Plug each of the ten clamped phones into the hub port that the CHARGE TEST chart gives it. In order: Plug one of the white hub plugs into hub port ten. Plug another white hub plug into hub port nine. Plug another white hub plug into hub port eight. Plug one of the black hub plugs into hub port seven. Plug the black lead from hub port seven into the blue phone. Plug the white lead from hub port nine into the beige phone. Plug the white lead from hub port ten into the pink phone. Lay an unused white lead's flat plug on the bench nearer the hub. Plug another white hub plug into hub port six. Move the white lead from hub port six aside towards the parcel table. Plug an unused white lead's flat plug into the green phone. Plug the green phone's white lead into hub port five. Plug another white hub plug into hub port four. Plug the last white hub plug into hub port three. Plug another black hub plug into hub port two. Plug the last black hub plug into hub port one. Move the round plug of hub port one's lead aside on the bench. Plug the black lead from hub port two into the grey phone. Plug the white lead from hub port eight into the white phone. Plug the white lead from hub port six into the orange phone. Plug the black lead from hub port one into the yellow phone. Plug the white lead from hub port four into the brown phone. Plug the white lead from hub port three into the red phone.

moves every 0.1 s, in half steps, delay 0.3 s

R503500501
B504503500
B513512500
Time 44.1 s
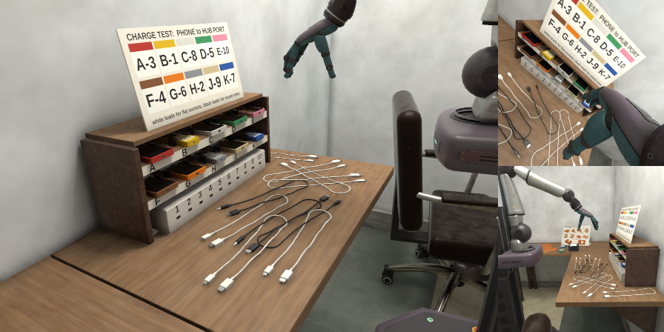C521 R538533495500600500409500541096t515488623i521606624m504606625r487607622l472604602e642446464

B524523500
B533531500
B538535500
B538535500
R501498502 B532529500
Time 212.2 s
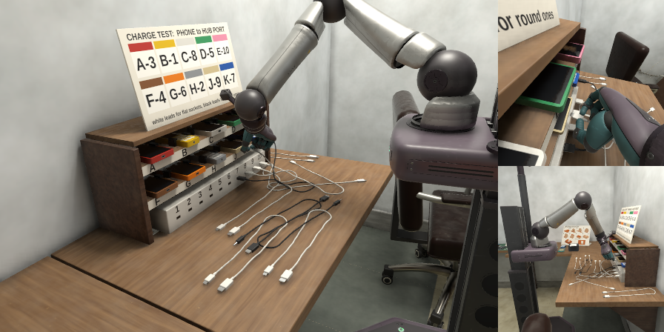C521 R496592517463589528559500580001t518535607i518558609m506545562r490543556l478541551e558489514

hold
R500498500
Re502508508
hold
hold
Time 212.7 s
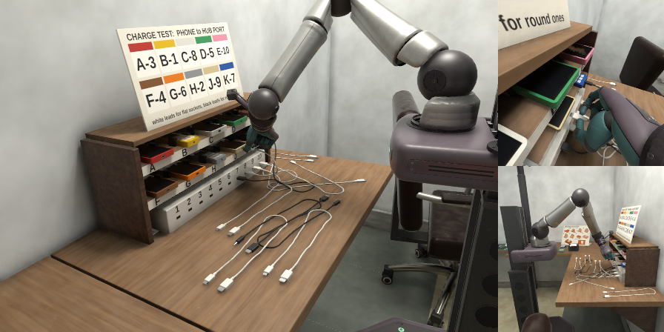C521 R496591517459588523548500588001t518535607i519558609m506545562r490543556l478541551e560487514

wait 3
R501498502
hold
R499498503
hold
hold
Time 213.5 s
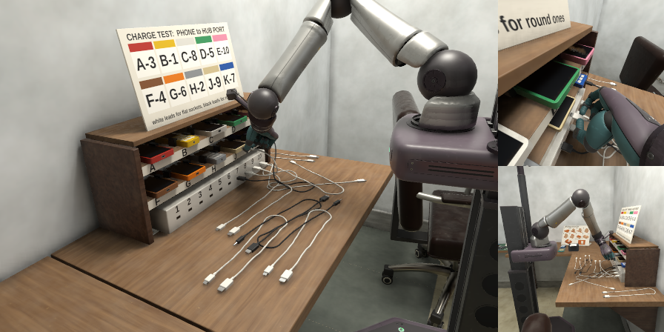C521 R496591517459588523548500588001t518535607i519558609m506545562r490543556l478541551e560488515

R500498500
hold
hold
R500498500
R498498501
hold
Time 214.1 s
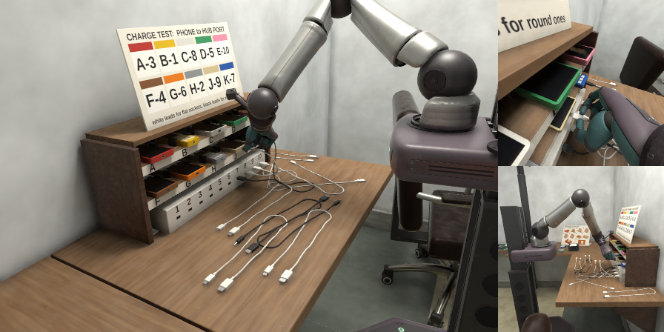C521 R496591517459588523548500588001t518535607i519558609m506545562r490543556l478541551e560488515

hold
R498500501
hold
hold
hold
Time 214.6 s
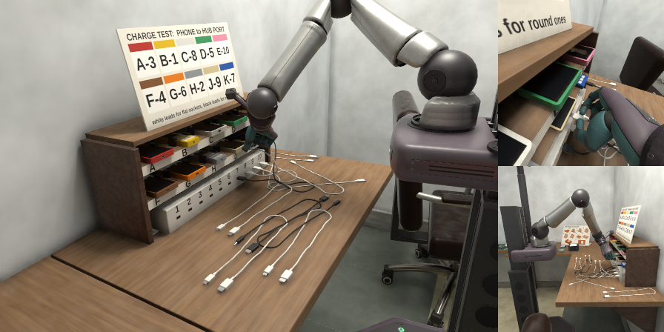C521 R496591517459588523548500588001t518535607i519558609m506545562r490543556l478541551e560488515

Rt501515492i502486491m500500501r500499500l500500501
Rt502521486i504480485
R498498501t503522486i504479485
R496498502499502503500i502479484
R496498502498504501500r500501500l501500500
R496500502500506500500
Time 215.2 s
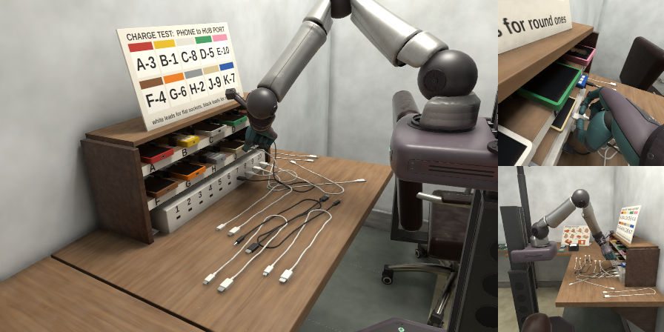C521 R495591518459588523548500587001t517536607i520558609m506545563r490542556l478541551e560488515

R495500503
hold
hold
hold
R495500503
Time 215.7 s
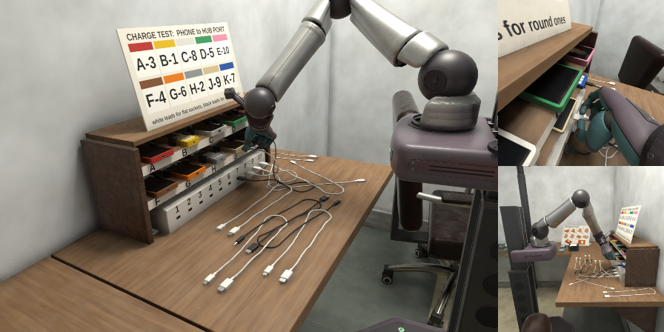C521 R495591518460588524551500586001t516536607i519558609m506545563r490543556l478542551e559489515

R492500502500504500500
R490502503
R489502504501506502500
hold
hold
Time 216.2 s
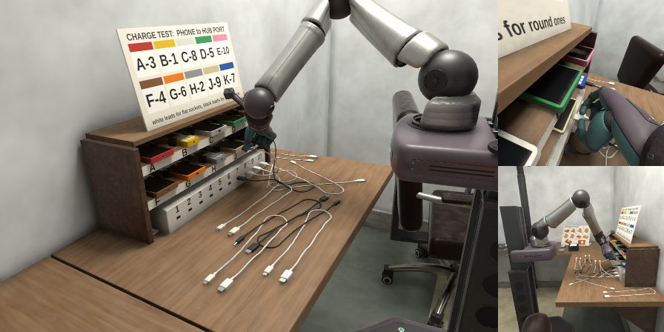C521 R495591518460588525552500585001t515536607i519558609m506545563r490543556l478542551e559489515

hold
hold
R502500499
hold
hold
hold
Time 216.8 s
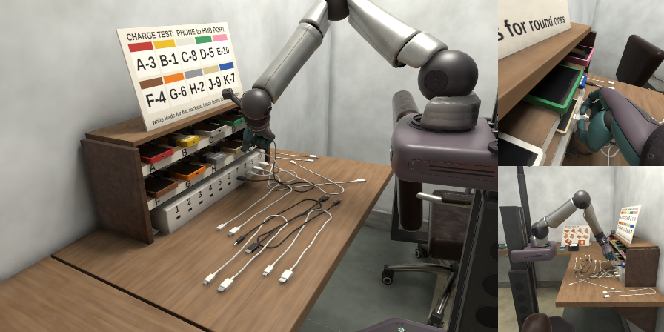C521 R494591518460588526554500584001t515536607i519558609m506545563r490543556l478542551e558490515

R502498499
hold
Rt507522486m500500499
hold
hold
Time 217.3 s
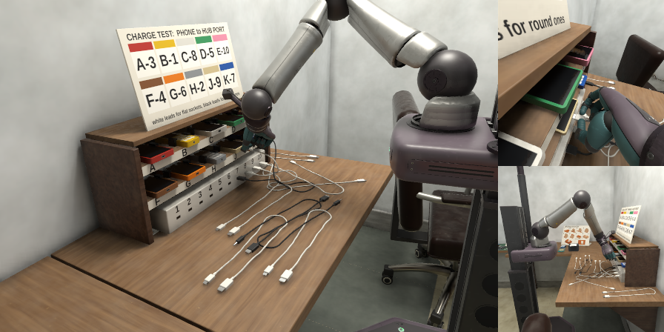C521 R494591518460588526554500584001t515536607i519558609m506545563r490543556l478542551e558489515

hold
hold
hold
Rt506518489i503482488
Rt502507496i501493496
Rt500499500i500501500
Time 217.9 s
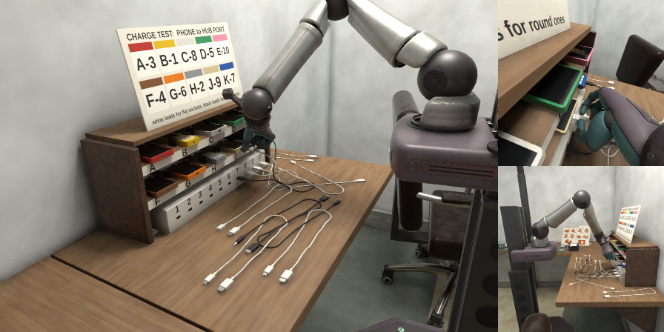C521 R494591518460588526554500584001t516536607i519558609m506545562r490543556l478542551e558489515

Rt500497500i500503500
Rt500494502i500505500
Rt500495500
Rt501498500i499503500m500499505r500498504l500499501
Rt501500499i499501499m500499506r500499504l500498505
Rt501500499m500500506r500498506l500499504
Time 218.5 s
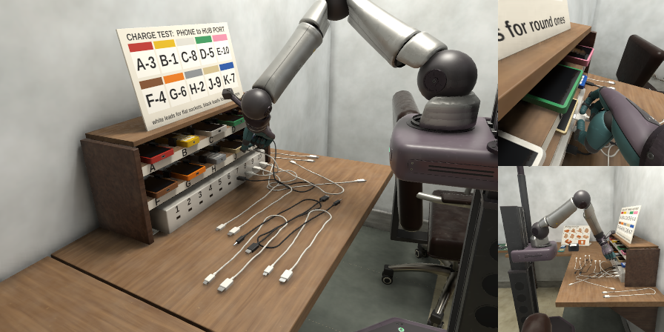C521 R494591518460588526554500584007t516531608i519562609m506545562r490543556l478542551e558489515

Rm500500506r500500504l500499503
R504498500t501500500m500500506l500500502
R515502494r500500502
R526506486r500500502l501500502
R525506487
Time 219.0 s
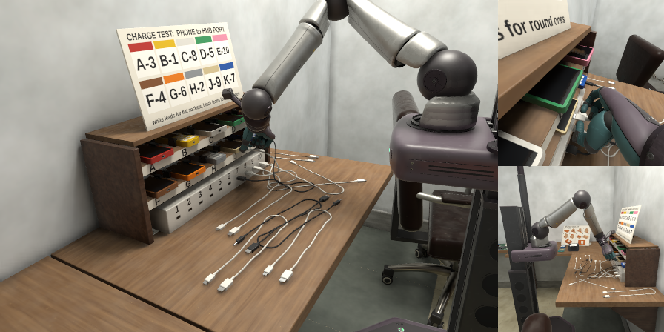C521 R494591518460588526554500584007t517531606i518563608m506544570r490541563l478540556e558489515

Rm500500501r500499501l500500502
R506500499r500499501l500500502
hold
hold
R505500504
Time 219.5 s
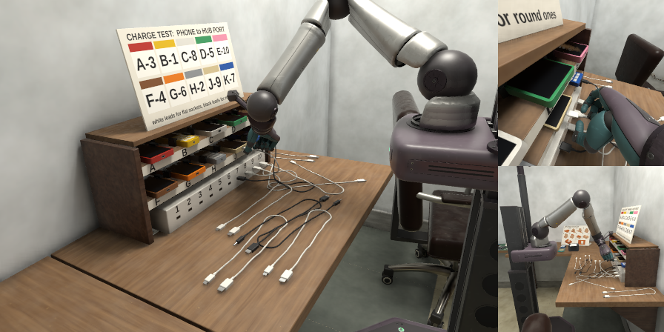C521 R498592516460588526554500584007t517531607i518564608m506544574r490541565l478540558e558489515

R506502506t500505500i500495500
R506502506
Ri500495500
Ri501495500
Ri501495500
Rt500501500i501495500
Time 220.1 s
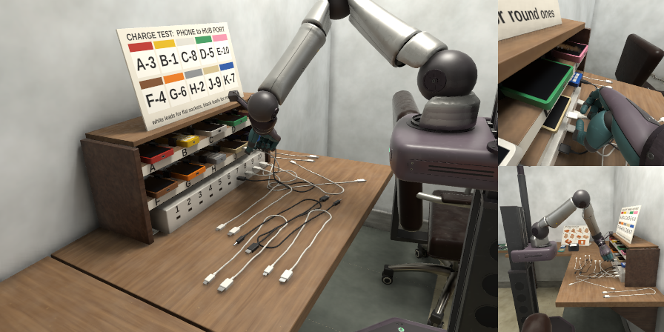C521 R498593517460588526554500584001t517535607i518559608m506544574r490540566l479540560e559489515

Rt500497499i500495499
Rt500497499i500495499
Ri500495499
R499496498i501495499
R498494496t500502499i500498499
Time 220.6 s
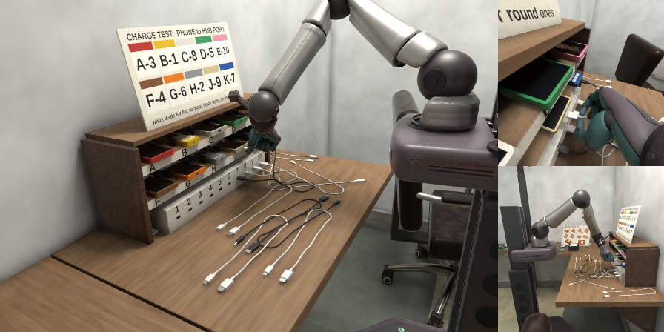C521 R498593517460588526554500584000t517534607i519553608m507544574r490540566l479540560e559489515

Rt501510496i502493495m500500498r500500498l500500498
R495496498t502516492i503488491m500500497r500500497
R490496503t503520489i504484487m500500497l501500497
R485498506t503520488i504483487m500500497r500500497
R481498511m500500497r500500497l501501498
